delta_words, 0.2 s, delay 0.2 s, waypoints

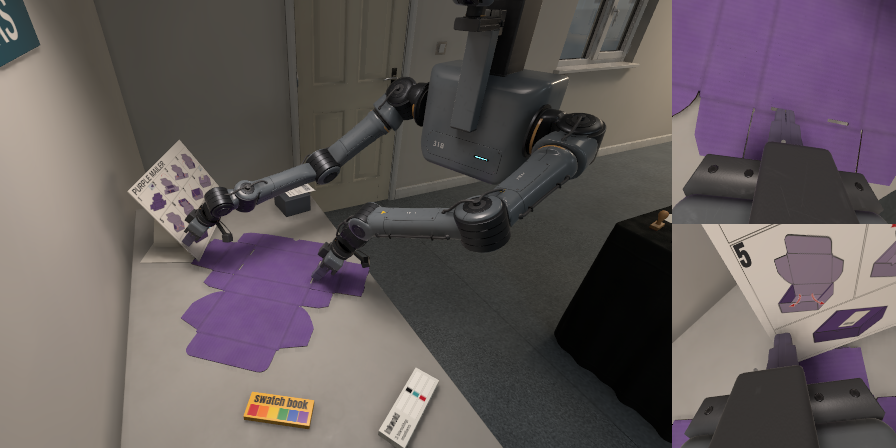R -459 678 925, -63 76 12, 19 0 98, 0. L -46 733 833, -53 84 11, 21 0 98, 0. Base. Camera 760, 1 55 84, 100 -2 0

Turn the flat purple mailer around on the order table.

R down 2 ccw 1 L left 18 up 1 away 3 ccw 2 tipright 3 open 5 B500500500
